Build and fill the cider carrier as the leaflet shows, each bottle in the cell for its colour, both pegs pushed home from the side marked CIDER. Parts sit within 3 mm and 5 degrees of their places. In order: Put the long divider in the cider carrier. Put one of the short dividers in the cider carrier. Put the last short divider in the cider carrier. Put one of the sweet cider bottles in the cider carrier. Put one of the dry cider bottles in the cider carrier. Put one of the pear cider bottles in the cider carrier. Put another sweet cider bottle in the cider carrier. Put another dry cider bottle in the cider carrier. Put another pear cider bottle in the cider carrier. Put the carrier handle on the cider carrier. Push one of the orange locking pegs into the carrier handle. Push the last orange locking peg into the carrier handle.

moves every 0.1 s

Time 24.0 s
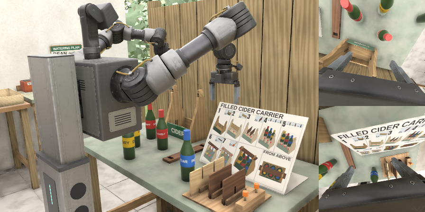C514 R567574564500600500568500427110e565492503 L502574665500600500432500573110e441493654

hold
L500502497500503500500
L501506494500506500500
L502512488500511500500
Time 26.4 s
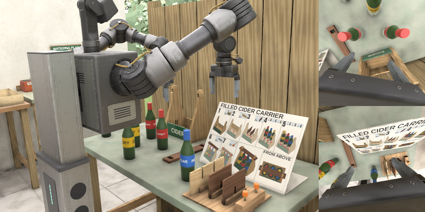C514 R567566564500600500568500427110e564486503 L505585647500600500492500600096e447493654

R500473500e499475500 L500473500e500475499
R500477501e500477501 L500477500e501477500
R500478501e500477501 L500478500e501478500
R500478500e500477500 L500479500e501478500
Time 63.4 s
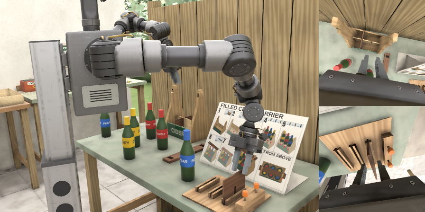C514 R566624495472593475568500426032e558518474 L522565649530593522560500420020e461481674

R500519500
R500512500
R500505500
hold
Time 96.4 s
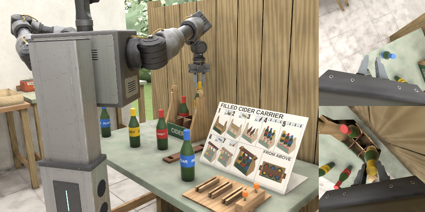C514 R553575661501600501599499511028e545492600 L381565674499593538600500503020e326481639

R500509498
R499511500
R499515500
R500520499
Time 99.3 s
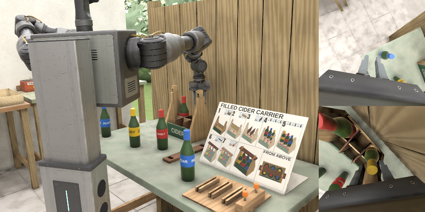C514 R553600661501600500599499511042e545508603 L384568675499592538600500502020e331483642

R500465498 L540531511502503500500
R499455494 L541531512502503500518
R498448487 L540530511502503500500
R497448478 L539529510502503500500e542518517
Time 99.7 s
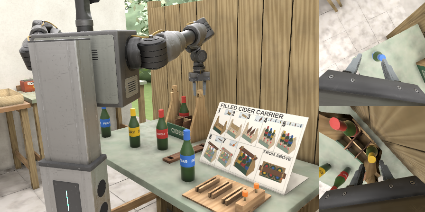C514 R553583659501600500599499512042e548497599 L402581680501592540600500499058e348490651

R497456466 L532524508502502500500e535515512
R497465457e531468462 L525518507502502500500e526512508
R497477449e532470458 L514510504e513508504
R495484445e531476456
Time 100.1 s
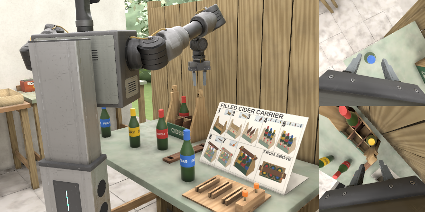C514 R551569645501600501599498512042e559484585 L412589682501591542600500496058e359495654

R494491442e531486456
R494494444e529493458
R496497452
R497499463
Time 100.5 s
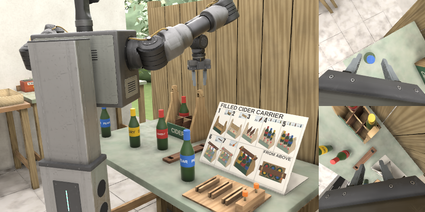C514 R549566626502600501599498511042e570480569 L412589682502591542600500496058e359495654

R498501479
hold
hold
hold
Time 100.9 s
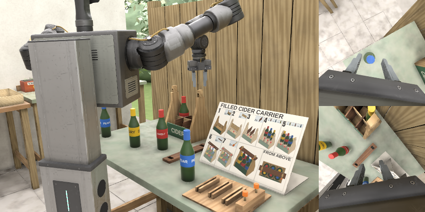C514 R548566619501600500599499511042e572481565 L412589682502591542600500496058e359495654

hold
hold
hold
R500501499
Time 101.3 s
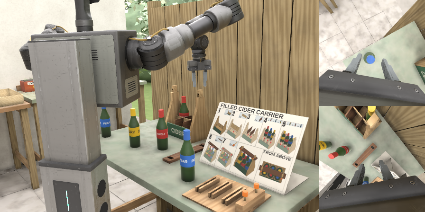C514 R548566619501600500599499511042e572481565 L412589682502591542600500496058e359495654

hold
hold
hold
L500507500
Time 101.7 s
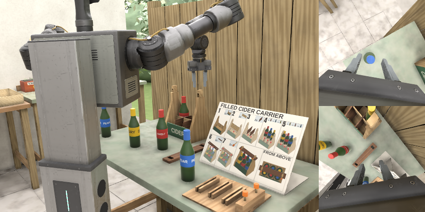C514 R548567619501600500599499511042e572481565 L412589682502591542600500496058e359495654

L500515500500499500500
L499523500
L499524500
L500523500
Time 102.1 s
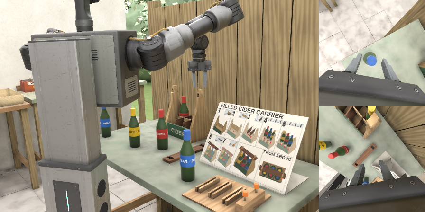C514 R548567619501600500599499511042e572481565 L412596682501591542600500497058e360500655

L500519500
L500512500
hold
hold
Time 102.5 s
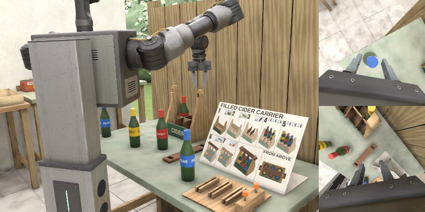C514 R548566619501600500599499511042e572481565 L412602682501591542600500497058e360504656

L500500500500500500460
L500500500500500500460
L500500500500500500460
L500500499500500500460
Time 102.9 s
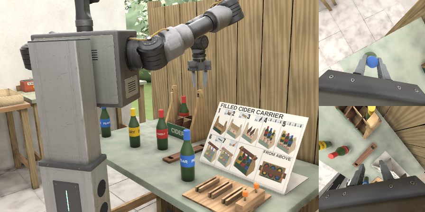C514 R548567619501600500599499511042e572481565 L412602682501591542600500497028e360504656

L500499499500500500470
hold
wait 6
L499489500
L499478501e497482497
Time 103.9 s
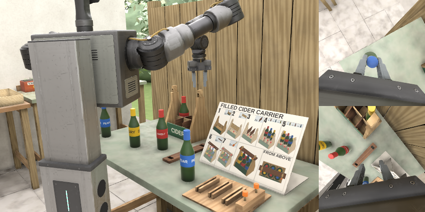C514 R548567619501600500599499511042e572481565 L412601682501591542600500497028e360504656

L499463505501501500500e492471494
L498454508501502500500e490468492
L497447513e487467490
L497446515501502499500e487468489
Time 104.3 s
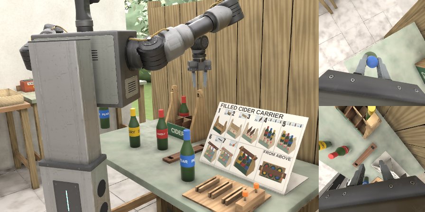C514 R548567619501600500599499511042e572481565 L411586685502591542600500495028e357493653

L497455514e489473490
L497465511
L498479506500501500500
hold
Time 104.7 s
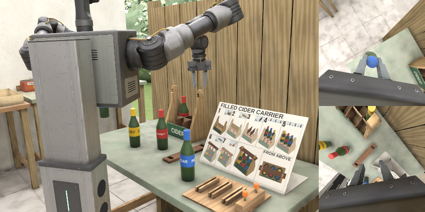C514 R548566619501600500599499511042e572481565 L410572690503591542600500493028e353485650

hold
hold
hold
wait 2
B500500494
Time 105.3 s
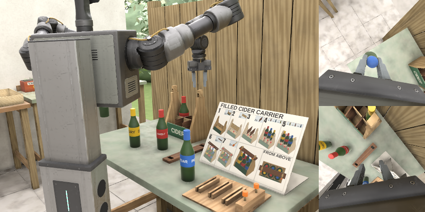C514 R548567619501600500599499511042e572481565 L410572690503591542600500493028e353485650

B500500484
L501498499 B500500470
R502500498 L503498499501500500500 B500500459
B500500447
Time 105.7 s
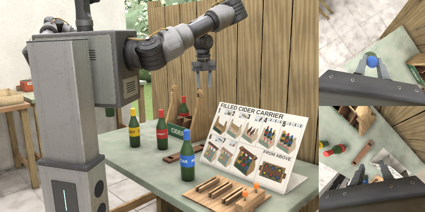C514 R554566610501600500600499504042e574481555 L422572691506591542599500486028e363485656

L503497498 B500500439
R501500498 B500500431
B500500424
B500500421
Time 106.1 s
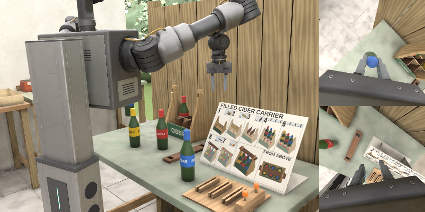C514 R568567584501600499599499485042e577481526 L454572689514591540594500467028e389485665

R500499498 L501498498 B500500418
B500500418
L500498499 B500500417
B500500421
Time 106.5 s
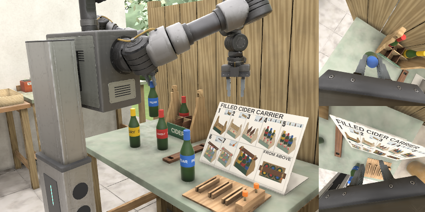C514 R578566549501600499593499462042e573481490 L491572678523591536584500446028e422485670

B500500426
B500500434
B500500443
R499499501 L498498500 B500500451
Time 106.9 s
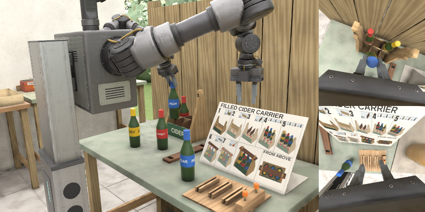C514 R580566519501600499584499445042e563481463 L519572663530591531572500431028e450485669

L498498501 B500500463
L498498501 B500500475
R499500501 L498498501 B500500488
R499500502 L497498501
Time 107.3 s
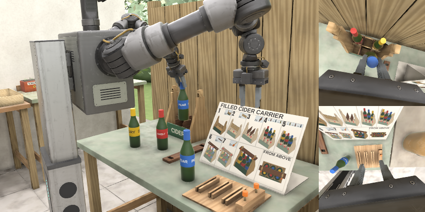C514 R579567507501600499579499439042e558481452 L530572655532590528566500425028e461485666

hold
R499499501
hold
hold
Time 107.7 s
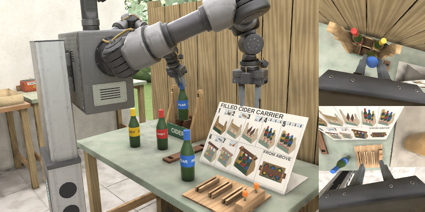C514 R578566508501600499579499439042e558481453 L529572655532591528566500425028e461485667

hold
hold
hold
L505494505500501500500
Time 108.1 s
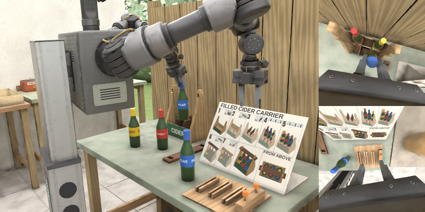C514 R578566508501600499579499439042e558481453 L529572655532591528566500425028e461485667

L511490512500502500500
L517486524500503500500
L518487533500504500500
L519495540501504499500
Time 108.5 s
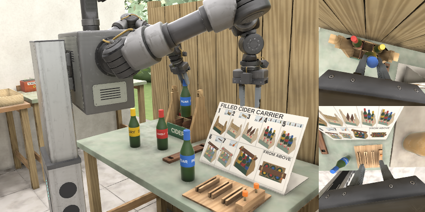C514 R578567508501600499579499439042e558481453 L535568663532591526564500423028e460485667

L518505540501504499500
L517512531501503499500
L516510520
L511506508500502500500
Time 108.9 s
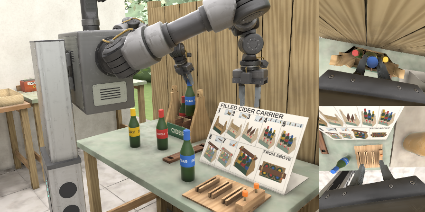C514 R578566508501600499579499439042e558481453 L542572676534591526561500420028e462490668

L505500501500501500500
hold
hold
hold
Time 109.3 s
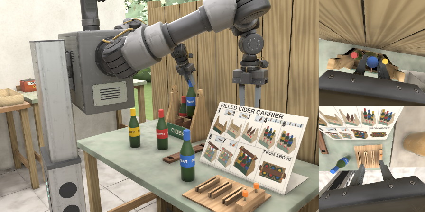C514 R578566508501600499579499439042e558481453 L543573676534591525560500420028e463490668

L499503500
L499509500
L499512500500500501500
L499511500
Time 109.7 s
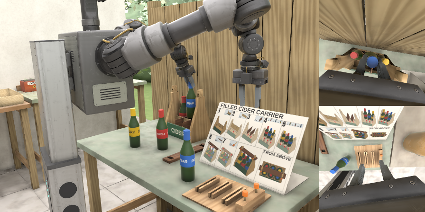C514 R578567508501600499579499439042e558481453 L543576676533591525560500420028e463492668

L500513499e504506499
L499518499e504509500
L499523499e504513501
L499525499e504517502
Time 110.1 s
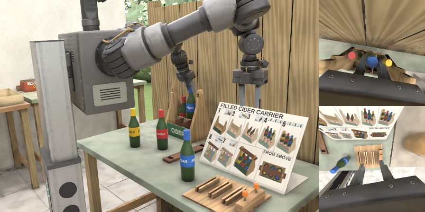C514 R578566508501600499579499439042e558481453 L544583676533591525560501420028e465496668

L499528499e505517501
L499528499e505516500
L499527500
L499524499
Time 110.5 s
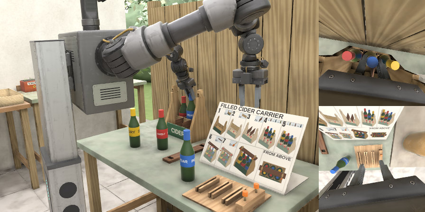C514 R578567508501600499579499439042e558481453 L543595676533591525560501420028e466503668

L499518499
L499511499
L499504500
L499502499
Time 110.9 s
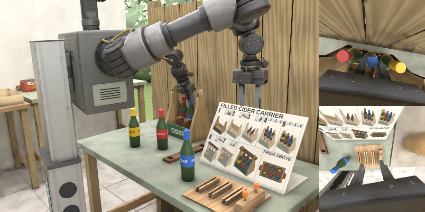C514 R578566508501600499579499439042e558481453 L543600676533591526560501420028e467507668

hold
hold
L500499500500500500500
hold
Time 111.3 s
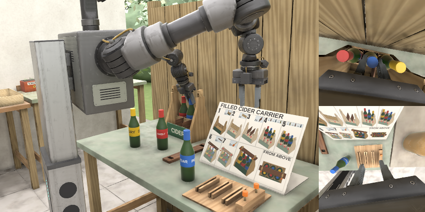C514 R578567508501600499579499439042e558481453 L543600676533591526560501420028e467507668

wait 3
L500498499
hold
hold
L499498500
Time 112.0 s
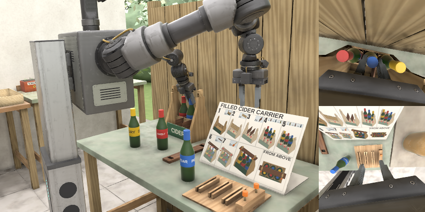C514 R578566508501600499579499439042e558481453 L543600676533591526560501420028e467507668

L499498499
hold
hold
hold
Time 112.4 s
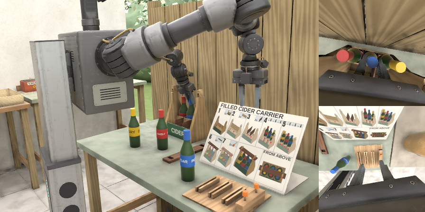C514 R578566508501600499579499439042e558481453 L543600676533591526560501420028e467507668

L500499500500500500514
hold
hold
hold
hold
